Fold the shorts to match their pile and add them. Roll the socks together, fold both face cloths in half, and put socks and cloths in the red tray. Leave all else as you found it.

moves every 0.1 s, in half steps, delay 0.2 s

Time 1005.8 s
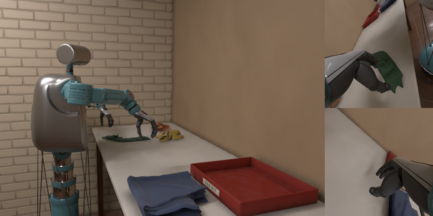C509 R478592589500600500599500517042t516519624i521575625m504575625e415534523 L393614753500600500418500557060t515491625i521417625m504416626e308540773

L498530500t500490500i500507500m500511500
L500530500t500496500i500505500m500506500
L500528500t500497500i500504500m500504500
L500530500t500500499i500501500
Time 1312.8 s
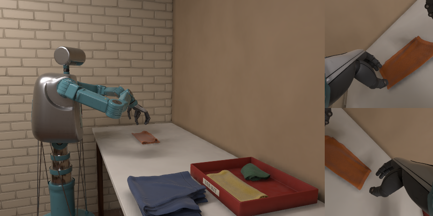C509 R464600708500600500595500533041t515519625i521575625m504575625e432564628 L445600761500600500406500467041t515481625i521425625m504426626e371553808

R504556528 L502556528
R504556524 L502558524
R503558518 L501558520
R502558514502498500500 L500558514
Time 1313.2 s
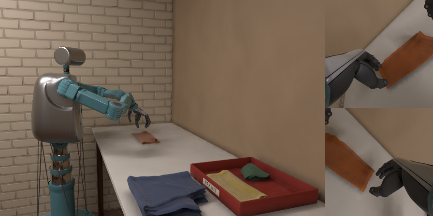C509 R464609712500600500595501533041t515519625i521575625m504575625e431569632 L445609766500600500406500467041t515481625i521425625m504426626e368558809

R500558512 L499558510e493520497
R499560508 L499560508
R501560506e489518508 L501560506
R501556504e491516507 L500558502
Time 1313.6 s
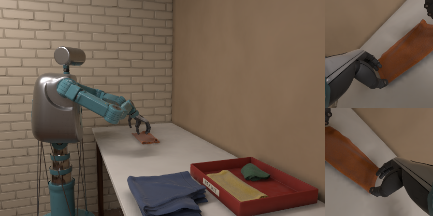C509 R464622715500600500594500533041t515519625i521575625m504575625e428575634 L445622769500600500406500467041t515481625i521425625m504426626e366562808

R500536502 L500536500
hold
hold
hold
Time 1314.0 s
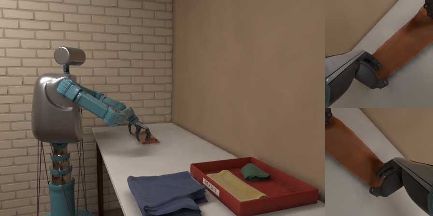C509 R464631716500600500594500533041t515519625i521575625m504575625e426577635 L445631770500600500406500467041t515481625i521425625m504426626e366566807

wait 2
L500500502
hold
L500500502
hold
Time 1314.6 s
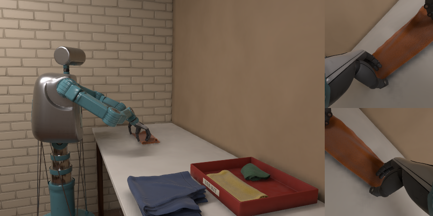C509 R464631716500600500594500533041t515519625i521575625m504575625e426577635 L445631770500600500406500467041t515481625i521425625m504426626e366566807

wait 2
R500504500 L500502500
R500506500 L500506500
R500508500 L500508500
R500508500 L500508500
R500508500 L500506500
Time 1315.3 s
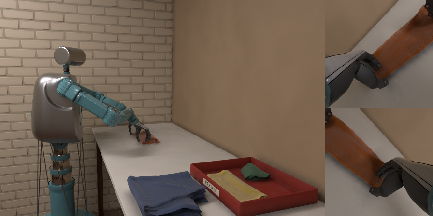C509 R465632716500600500594500533041t515519625i521575625m504575625e426577636 L445632770500600500406500467041t515481625i521425625m504426626e366567807

R500508500 L500506500
R500510500 L500506500
R498510500 L500506500
Rm499500501
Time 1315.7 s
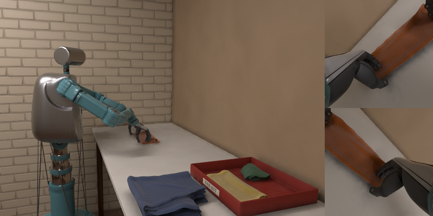C509 R465633716500600501594500533040t515519625i521574625m504574625e426578636 L445633770500600500406500467040t515481625i521426625m504426625e366567806

R498508498 L498506500i501500500m500499500
hold
Rm500501501
L500506500
hold
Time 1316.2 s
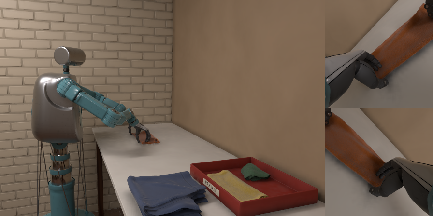C509 R465633716501600501594499534040t515519625i521574625m504574625e426578636 L445633770501600500406501467040t515481625i521426625m504426625e366567806

Rt500503500i500498500m500497500 Lt500496500i500503500m500502500
Rt500506500i500495500m500495500 Lt500494499i500505500m500504500
Rm500495500 Lm500504500
Rt500505500i500495500m500495500 Lt500495500i500505500m500504500
R498508498t500505500i500495500m500495500 Li500505500m500504500
Ri500495500m500495500 Lt500497500i500505500m500504500
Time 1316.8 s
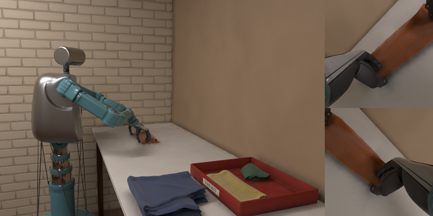C509 R465633716501600501594499534031t515524625i521571625m504570625e426578636 L446633770501600500406501467032t515476624i521429625m504429625e366567806

R498510498t500505500i500495500m500496500 Lt500496500i500505500m500504501
Rt500505500i500495500m500496500 L498508500t500496500i500506500m500504501
Rt500505500i500494500m500496501 Lt500496500i500506500m500504500
Rt500505500i500494500m500496501 Lt500496500i500506500m500505500
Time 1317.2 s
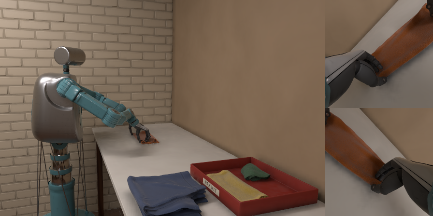C509 R465633716501600501594499533022t515529625i521566626m504565625e426578636 L446633770501600500406501467023t515472624i521433626m504433625e366567806

Rt500506499i500494499m500495500 Lt500496500i500507500m500505500
Rt500506500i500493500m500495500 Lt500495500i500507499m500505500
R498508498t499506500i500493500m500495500 Lt500495500i500508499m500505500
Rt499504499m500495500 Lt500495500i500508499m500505500
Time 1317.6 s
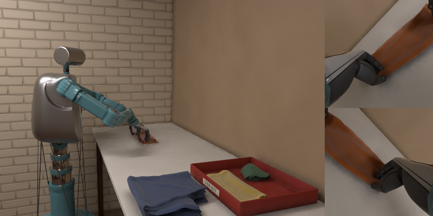C509 R465633716501600501594499533013t516533625i521561626m504561625e426578636 L446633770501600500406501467014t515468625i521439626m504439625e366567806

Rt499501499i500499499m500494500 Lt500495500m500505500
Rm500494500 Lt499494499i500501499m500505500
Rm500494500 Lm500505500
R497510496t500508498i500496499m500498499 Lt499498499m500506499
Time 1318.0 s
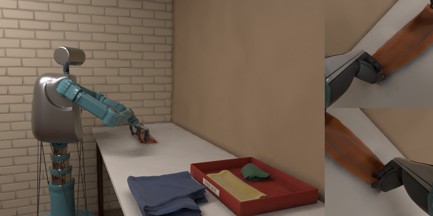C509 R465633716500600501594499534009t515533625i521557626m504556626e426578636 L446633770501600500406501467006t516465625i522444626m504444626e366567806

Rt501519494i500489496m500496497 Lt500492498i499506499m500502499
Rt503530488i499482493m501493495 Lt501481493i499513495m500505496
R500510498498500500500t503531486i499481492m501491495 Lt503470487i498519492m500508495
Lt504468485i498521490m500510495
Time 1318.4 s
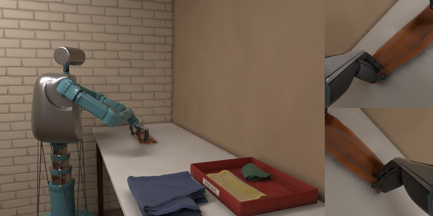C509 R465633716500600501594499534004t516535624i521555625m504554625e426578636 L446633770501600500406501467003t515463625i521444626m504446625e366567806

hold
hold
Rt504530487 Lt504470486i498520491
Ri503482492m500490496
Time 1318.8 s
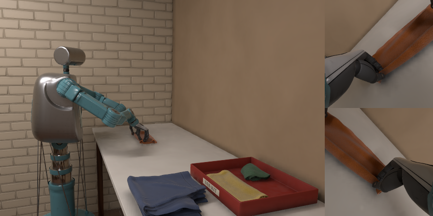C509 R464633717501600501594499534003t515536624i517554625m504554625e426578636 L446633770501600500406500467001t516462624i523445625m503447625e366567806

hold
Rt504530486
R499510496t504531486m501490495
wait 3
R502480500 L502480500
R504452501498500502500 L504452499500498502500
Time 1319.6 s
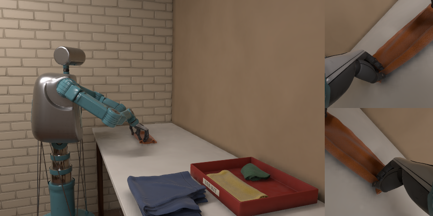C509 R465633716501600501594499534003t515536624i518554625m505553625e426578636 L445633770501600500406500467001t516462625i523445625m503447625e366567806

R507432503i501481491 L508432501t503469486
R507428503 L506430501502500502500
R507430503 L506430501
R507430503498502502500e519466505 L507430503e507462509
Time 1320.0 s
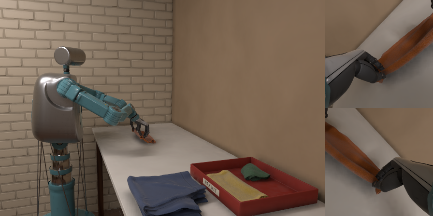C509 R466621717500600500594500534002t517537624i522554625m505553625e428574636 L447621770500600500406500466001t516462625i524445626m503447625e367562808

R507430503e519462505 L507430503e507460509
R504430501500500500500 L504430501e507464507
R502430500 L502430500e505468505
R500430500 L500432500e503468506
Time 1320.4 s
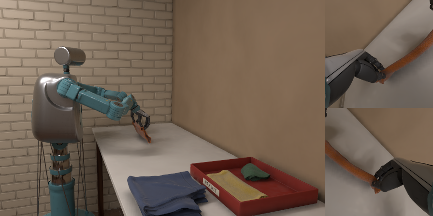C509 R467604717499600500594501533002t518537624i524554625m505553625e432567637 L448604770499600501406500466001t516462625i524445626m503447625e368555810

R498430498 L498432498e503466506
R494432499 L496430499
R493432497 L493430497
R491436497 L491436497
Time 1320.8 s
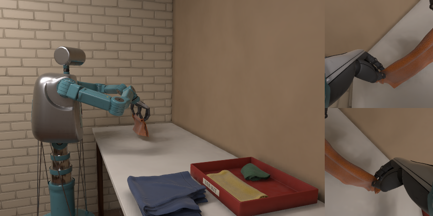C509 R466589717500600500594501533002t518537624i524554625m505553625e435560638 L447589770499600501406500466001t516462625i524445626m503447625e369548811

R494458499 L494460499
hold
L500500500
hold
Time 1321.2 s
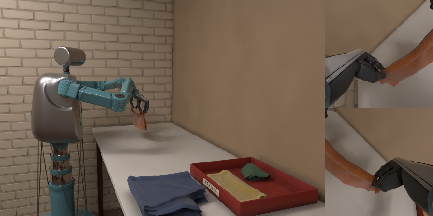C509 R465582717499600499594501533002t518537624i524554625m505553625e436556639 L446582770499600501406500466001t516462625i524445626m503447625e369544811

hold
hold
L500500500
hold
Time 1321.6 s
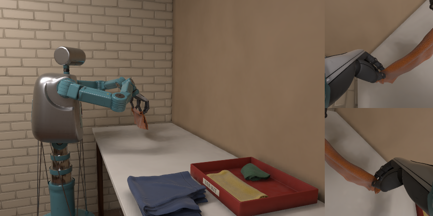C509 R465582717499600499594501533002t518537624i524554625m505553625e436556639 L446582770499600501406500466001t516462625i524445626m503447625e369544811

hold
hold
hold
hold
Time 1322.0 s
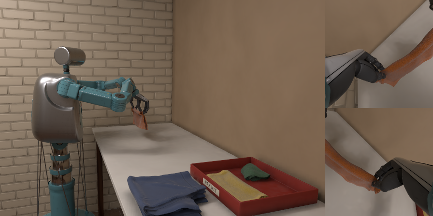C509 R465582717499600499594501533002t518537624i524554625m505553625e436556639 L446582770499600501406499466001t516462625i524445626m503447625e369544811

hold
hold
hold
hold
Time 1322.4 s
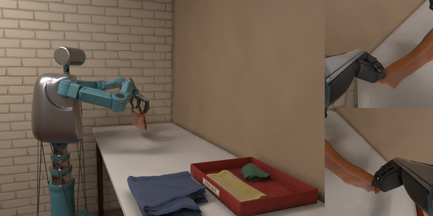C509 R465582717499600499594501533002t518537624i524554625m505553625e436556639 L446582770499600501406500466001t516462625i524445626m503447625e369544811

hold
hold
hold
hold
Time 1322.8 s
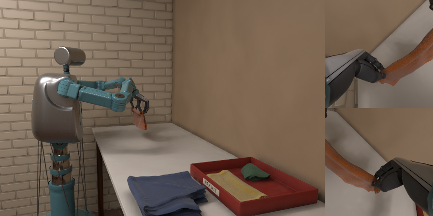C509 R465582717499600499594501533002t518537624i524554625m505553625e436556639 L446582770499600501406499466001t516462625i524445626m503447625e369544811

hold
hold
hold
hold
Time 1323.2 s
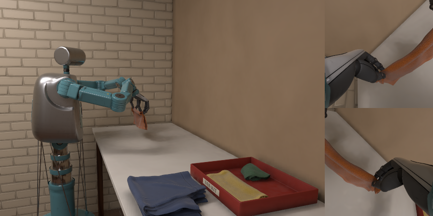C509 R465582717499600499594501533002t518537624i524554625m505553625e436556639 L446582770499600501406499466001t516462625i524445626m503447625e369544811

hold
hold
hold
hold
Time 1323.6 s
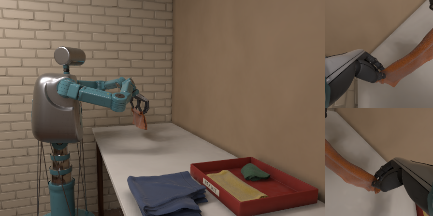C509 R465582717499600499594501533002t518537624i524554625m505553625e436556639 L446582770499600501406499466001t516462625i524445626m503447625e369544811

hold
hold
hold
hold
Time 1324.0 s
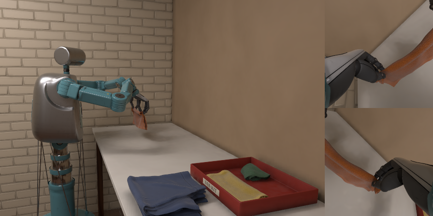C509 R465582717499600499594501533002t518537624i524554625m505553625e436556639 L446582770499600501406499466001t516462625i524445626m503447625e369544811

hold
hold
hold
R500524500 L502524500
